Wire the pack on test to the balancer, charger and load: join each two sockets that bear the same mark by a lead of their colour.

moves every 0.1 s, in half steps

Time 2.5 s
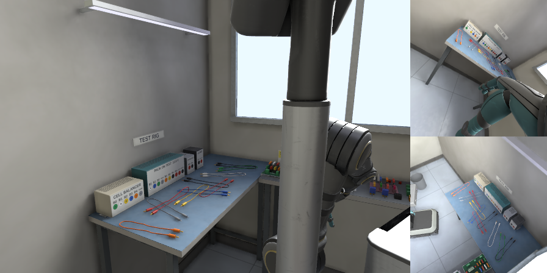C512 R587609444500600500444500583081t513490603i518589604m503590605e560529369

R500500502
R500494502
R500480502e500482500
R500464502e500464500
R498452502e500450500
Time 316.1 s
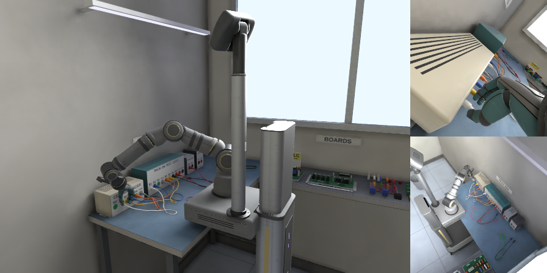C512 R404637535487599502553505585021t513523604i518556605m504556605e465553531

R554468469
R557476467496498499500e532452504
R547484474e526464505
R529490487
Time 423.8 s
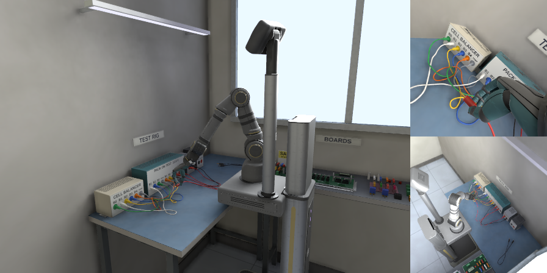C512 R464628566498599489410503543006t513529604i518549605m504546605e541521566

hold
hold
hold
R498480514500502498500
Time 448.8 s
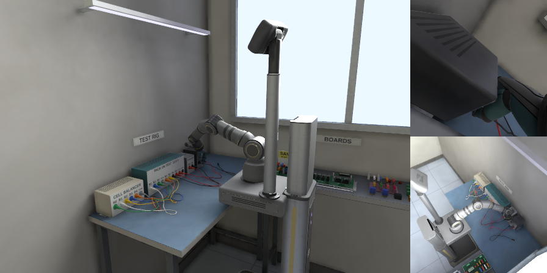C512 R491640687491600501566505575003t505531603i518545605m509548607e511560601

R492502501
R496502497
R499502496
R499504496
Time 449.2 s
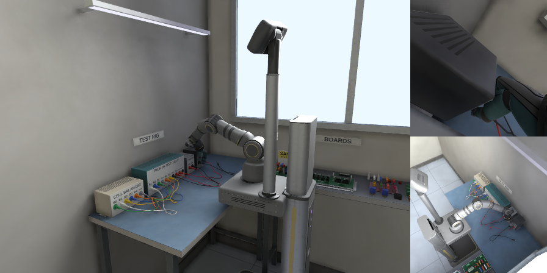C512 R492640687490600501566505575004t507530604i518545605m509548607e511559600

hold
Rt508528487i498482491
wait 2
R492502501
R487502502
R483500503
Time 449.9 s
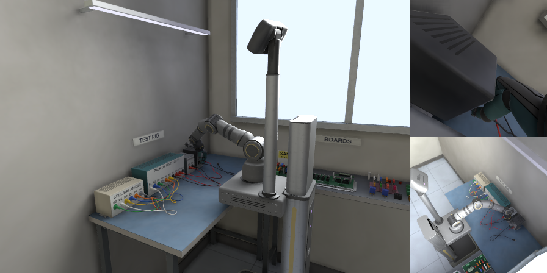C512 R492640687491600501566505575004t506530604i518545605m509548607e511559600

R479500502
R478502500
R476504500
R478506500
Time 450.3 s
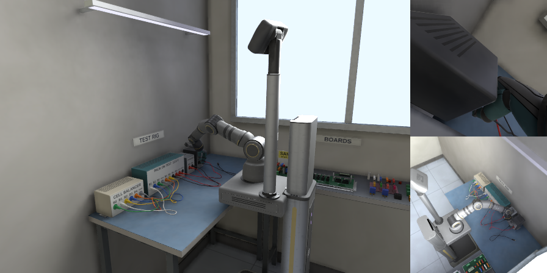C512 R491640687491600501566505575003t505531603i518545605m508548607e511560601

R479508502
R482506507
R484502509
R483500505
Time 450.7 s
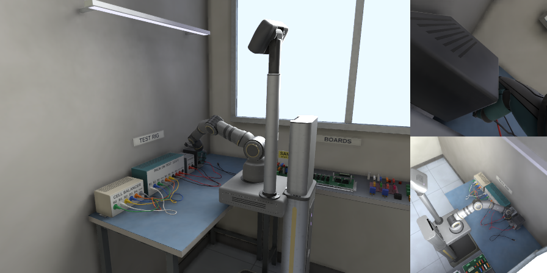C512 R491640687491600501566505575003t503531603i518545605m508548607e511560601

R482498501
R479500494
R477502492
R481504495
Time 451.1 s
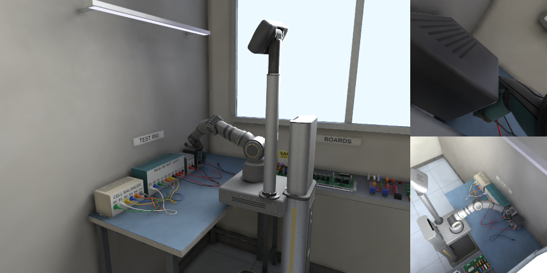C512 R491640687491600501566505575003t503532603i518546605m508549608e511560601

R486504498
R492504499
R498504500
R500504498
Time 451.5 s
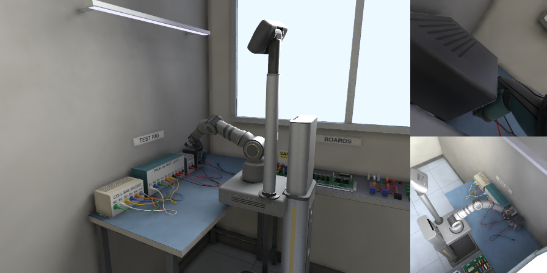C512 R491640687491600501566505575003t504532603i518546605m509549608e511559600

R503504496
hold
hold
Rt509523490i498484492m495487493
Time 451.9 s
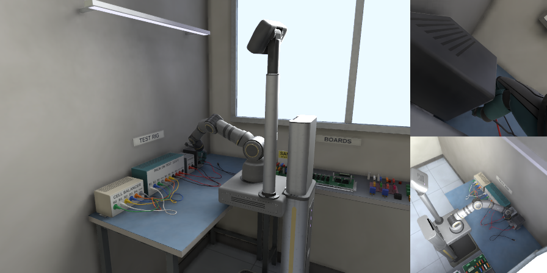C512 R491640687490600502566505575003t505532603i518545605m509549608e511558600

Rt508518493i498487494m495489494
Rt507513496i499491496m496490495
Rt506508498i499495498m500493497
R500504498t503504499i501497499m500497499
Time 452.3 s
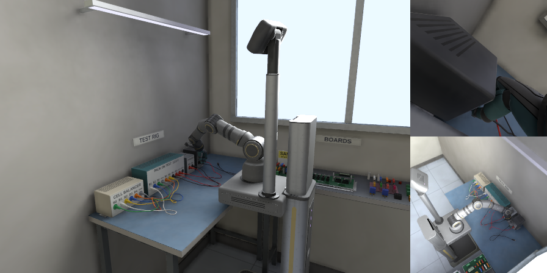C512 R491640687490599502565505575005t506530604i518546605m504549607e511558600

R498502500t500501500i501500500m501500500
R500500498t500501500i500501500m501501500
R503498496t500500499i500501500m501502500
R509488494t501499500i500502500m500502500
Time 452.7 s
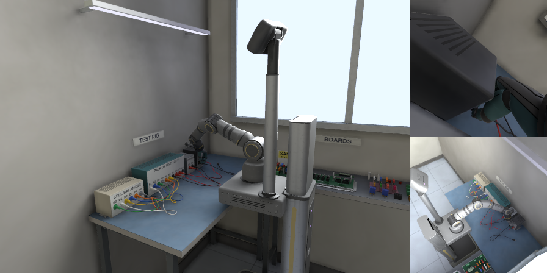C512 R491640686490600501565505575008t505529604i518548606m505551608e511558600

R516476491500498500500t501496499i500503499m500503499
R534466480500490502500t504493500i500508499m499507498
R552466469499478504500t505495501m499505498
R560474462499474504500t505497501m499503499
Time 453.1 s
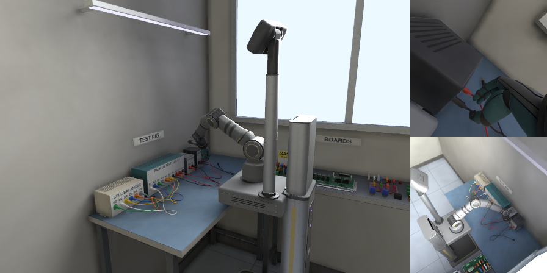C512 R496635683489599501561506579019t508524604i518554605m504556606e513550596

R555482465499476504500t504499501i499502501m499500500
R534490478500484502500m499499500
R518494489
R505498497i500499500
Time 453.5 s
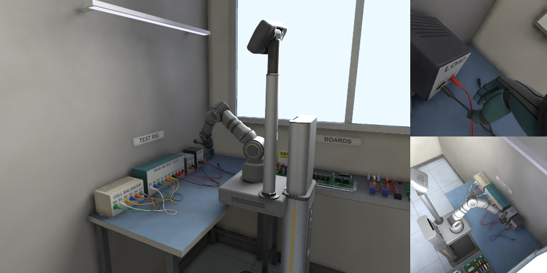C512 R504633678487599499551507586021t512523605i517556606m503556606e518541592

hold
hold
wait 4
R490504508500510500500t501501500i500499500m500499500
R479506515500518498500
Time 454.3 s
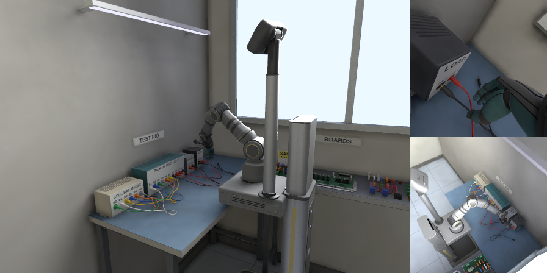C512 R503633679487599500552507585020t512523605i518555606m503556606e518542593

R466512522500530498500
R459514525501534496500t500501500
R462524522500532498500
R471530517500524498500
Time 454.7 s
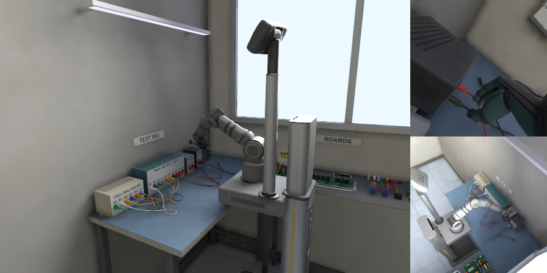C512 R497635683489599502568506573019t513524605i518555606m503555606e512551596

R484534509500514498500
R493530505
R500520500
R500510500
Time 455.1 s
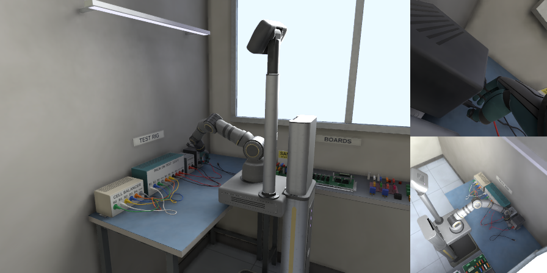C512 R495641684491600503572505569018t513524605i518555606m503555606e510557598

hold
hold
hold
Rt500503500i500496500m500496500
Rt500505500i500494500m500494500
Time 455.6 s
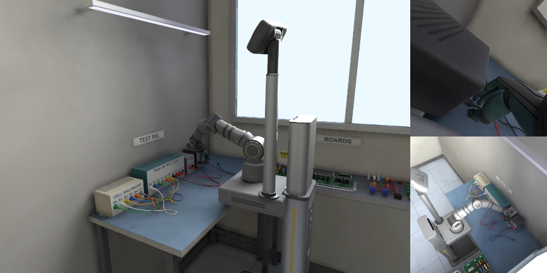C512 R495641684490600503572505569017t513524605i518554606m503554606e510558598

Rt500505500i500494500m500494500
Rt500505500i500493500m500494500
Rt500505500i500493500m500494500
Rt500503500i500493499m500493499
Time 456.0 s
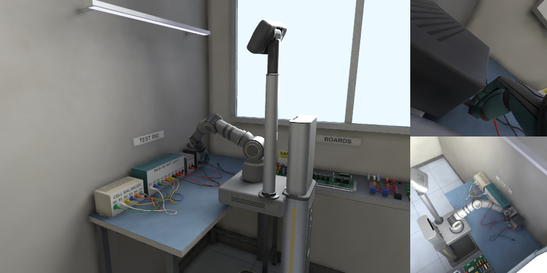C512 R495641684490600503572505569006t512529605i518547606m503548606e510558598

Rt500500499i500497499m500493499
R500500500t500500499m500492499
Rm501492499
Rt501509498i500494498m501497498
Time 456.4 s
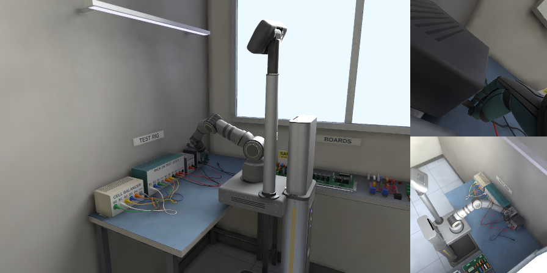C512 R495641684490600503572505569004t512527605i518545606m503543607e510558598

Rt502516496i499491497m501496496
Rt502520493i499488495m501494495
Rt502519493
hold
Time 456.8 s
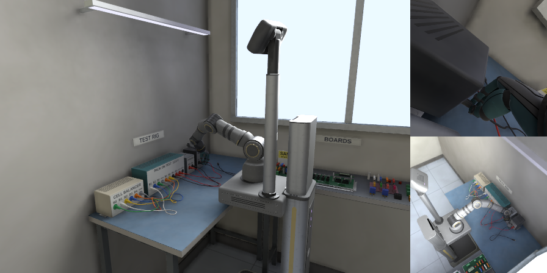C512 R495641684490600503572505569001t513530605i519543606m504544606e510557598

hold
R495500505
R492500509
R486500510
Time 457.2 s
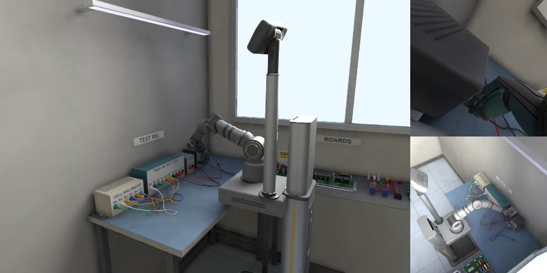C512 R496641684491600502572505569001t513530605i520543606m504544606e510558598

R480500511
R478500510
R476500510
R474502510
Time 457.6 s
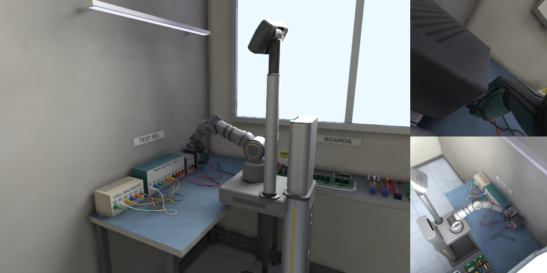C512 R495641685491600502573505568001t511530604i520544606m504544606e510560599

R474504510
R474502508
R476498508
R481494505
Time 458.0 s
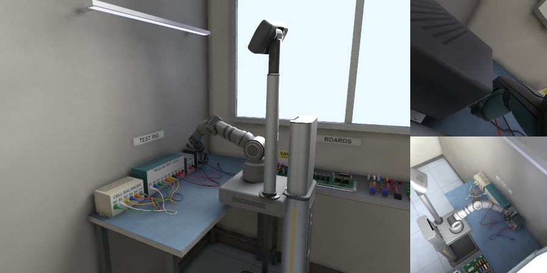C512 R494641685492600502573505569001t509531604i520545606m504545606e510560600

R481492505
R485494505
R489498506
R493500503
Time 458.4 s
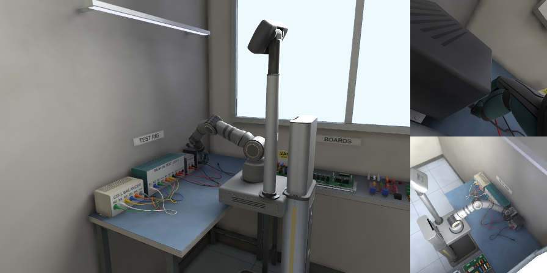C512 R494641685491600502572505569001t509531604i520545606m504545606e510560600

R496500501
R496500501
hold
hold
R489498504
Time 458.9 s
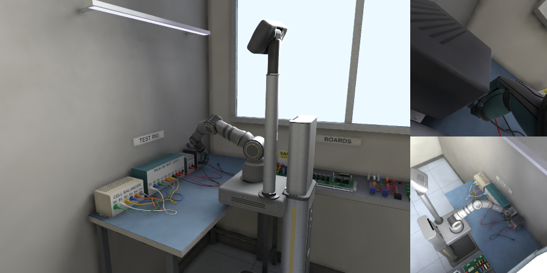C512 R495641685491600502572505569001t509531604i521545606m504545606e510559599

R485500505
R481502505
R479502504
R479502502
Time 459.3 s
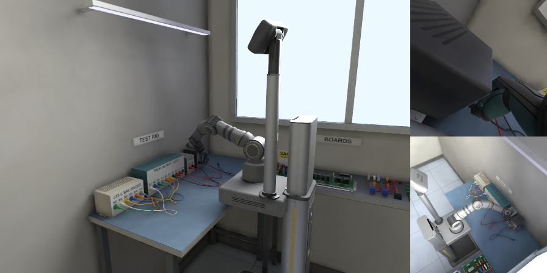C512 R494641685491600502573505569001t509531604i520545606m504545606e510560599

R478502500
R480498500
R481494503
R482494507
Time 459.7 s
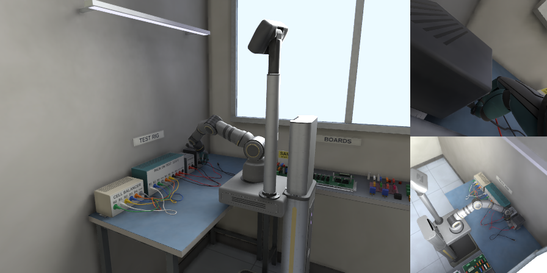C512 R494641684491600502573505569001t509532604i521546606m504545606e510560599

R486496510
R487498514
R494502513
R495502507
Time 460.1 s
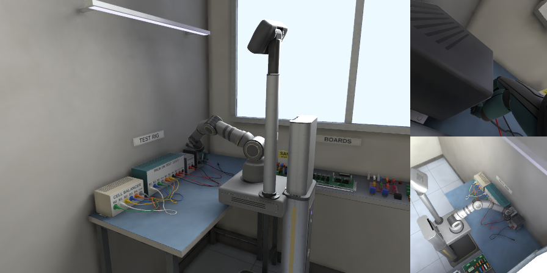C512 R494641685491600502572505569001t509531604i520545606m504545606e510560600

R497502504
R498502500
R500502498
hold
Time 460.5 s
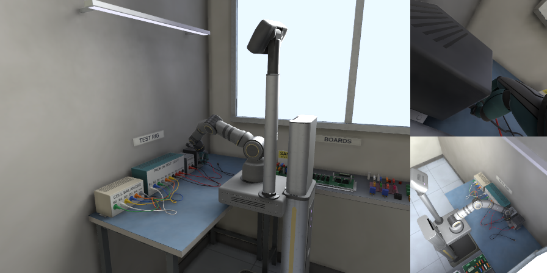C512 R494641685490600503572505569001t509531604i521545606m504545606e510559599

hold
R500500500
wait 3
R498498502t505511496i497491496m499497497
R500496500t504500499i497502499m499505499
R505492497t504493500i498510499m499510499
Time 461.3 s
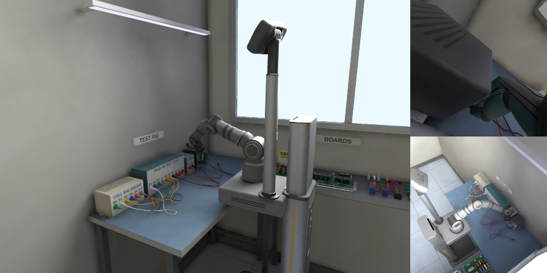C512 R494641685490600503572505569005t510530604i519547606m503547605e510559599

R514480492500496502500t503492500i499511499m500511500
R522466490500490502500t502492501i499509500
R534462482500478502500t500496500i499503500m500503500e528434479
R541468475500468502500t500499500
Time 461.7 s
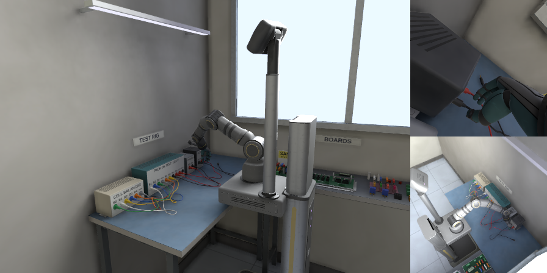C512 R498636683489599502566506575021t513522604i518556605m503556605e512552597

R543476473499464504500
R537482476499468504500
R523488484500480502500
R512494492
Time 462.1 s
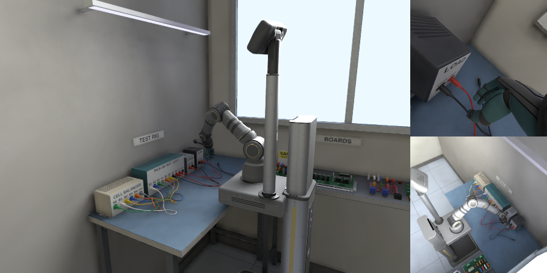C512 R504633679487599500552507585021t513523604i517556605m503556605e518542593

hold
hold
R500500502500500500500
R502498502m500501500
R507490505500508500500t500504500i500497500m500499500
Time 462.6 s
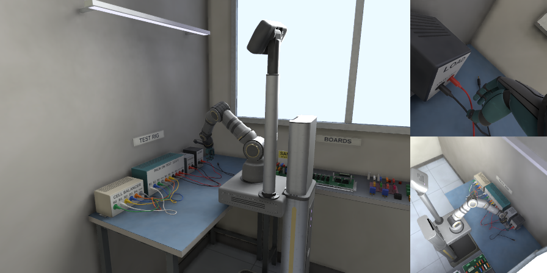C512 R504632679487599500552507585021t513523604i517556605m503556605e519541593

R517482507500518500500t500501500i500499500
R526482513500530500500t500505499i500497499
R535488518502538498500t500499500i500501500
R541496521502542498500
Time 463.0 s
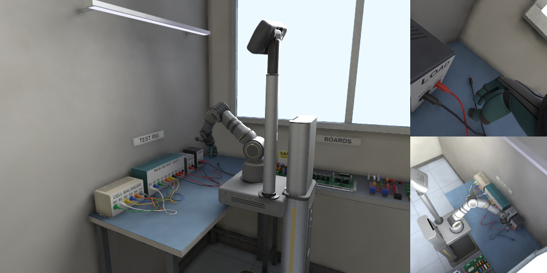C512 R509630681488599502566506575017t513525604i517554605m503555605e518542593

R545502522502544498500
R545506522500544498500
R545510522500544498500
R543512522500544498500
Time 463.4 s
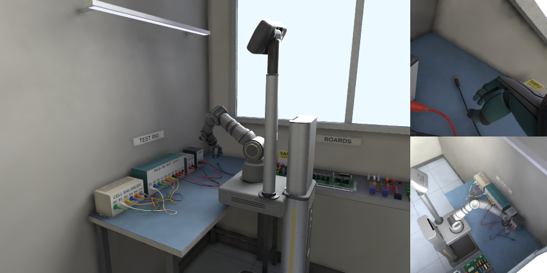C512 R517631685490599506584505554019t513524604i517555605m503555605e517547597

R543514522500544498500
R543514522500544498500
R543516522500544498500
R541518519500544498500
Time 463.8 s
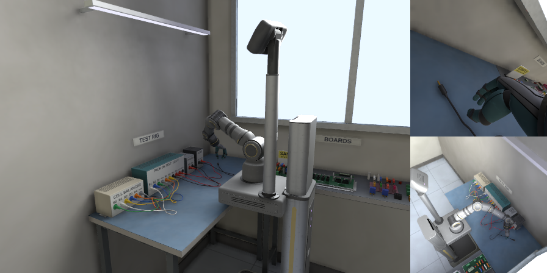C512 R523633689492599508594504533019t513524604i517555605m503555605e516554603

R537520519500542498500
R530520515500536498500
R522516512500528498500
R513512506500518498500
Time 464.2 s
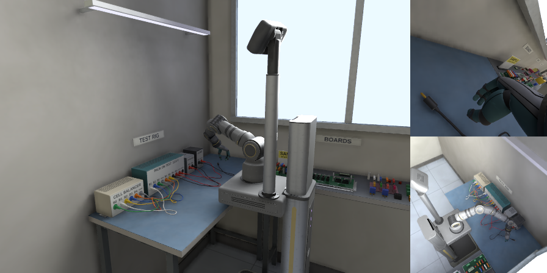C512 R530637692496599510600503509019t513524604i517555605m503555605e518561609

R508508503500512500500
hold
hold
hold
B501500500
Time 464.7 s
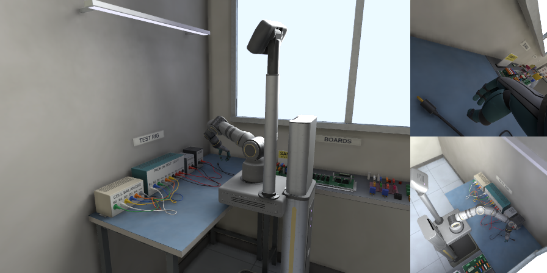C512 R530638692496599510600503505019t513524604i517555605m503555605e518563611

B509499500
B522496499
B532495499
B530495499
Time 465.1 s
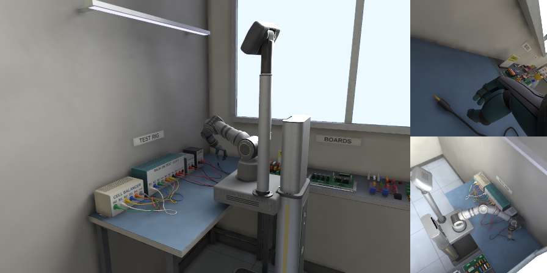C512 R523638698496599510600503505019t513524604i517555605m503555605e513563616

B518497500
hold
hold
hold
